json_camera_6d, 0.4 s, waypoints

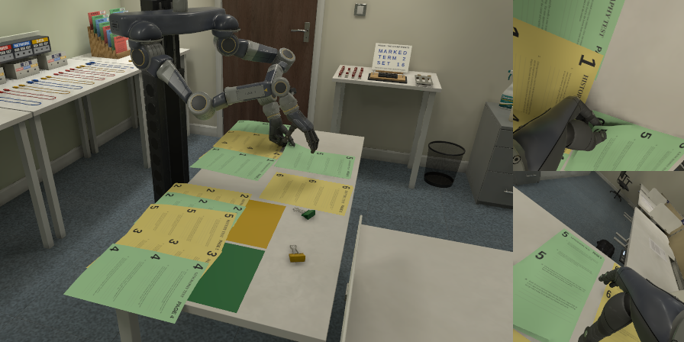R 166 -104 1594, -16 86 49, 93 30 -22, 96, tips 15 -12 123, 21 105 124, 4 107 125, -12 107 122, -28 104 102. L 154 -115 1795, 63 66 -41, 29 -69 -67, 0, tips 15 -40 125, 17 -52 126, 7 -45 63, -10 -43 56, -22 -42 51. Base. Camera 1490, 3 -89 -45
{"right": {"position": [0.166, -0.104, 1.594], "rotation": [0.334, -0.425, 0.842, 0.929, 0.297, -0.219], "gripper": 0.096, "thumb": [0.015, -0.012, 0.123], "index": [0.021, 0.105, 0.124], "middle": [0.004, 0.107, 0.125], "ring": [-0.012, 0.107, 0.122], "little": [-0.028, 0.104, 0.102]}, "left": {"position": [0.154, -0.115, 1.795], "rotation": [0.721, -0.301, 0.625, 0.290, -0.687, -0.666], "gripper": 0.000, "thumb": [0.015, -0.040, 0.125], "index": [0.017, -0.052, 0.126], "middle": [0.007, -0.045, 0.063], "ring": [-0.010, -0.043, 0.056], "little": [-0.022, -0.042, 0.051]}, "base": [0.000, 0.000, 0.000]}

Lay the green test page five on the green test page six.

{"right": {"position": [0.166, -0.105, 1.594], "rotation": [0.334, -0.424, 0.842, 0.929, 0.297, -0.219], "gripper": 0.096, "thumb": [0.015, -0.012, 0.123], "index": [0.021, 0.106, 0.125], "middle": [0.005, 0.107, 0.125], "ring": [-0.012, 0.107, 0.122], "little": [-0.028, 0.104, 0.102]}, "left": {"position": [0.154, -0.115, 1.797], "rotation": [0.751, -0.282, 0.596, 0.281, -0.681, -0.676], "gripper": 0.000, "thumb": [0.016, -0.050, 0.121], "index": [0.018, -0.042, 0.122], "middle": [0.007, -0.045, 0.063], "ring": [-0.010, -0.043, 0.056], "little": [-0.021, -0.042, 0.051]}, "base": [0.000, 0.000, 0.000]}
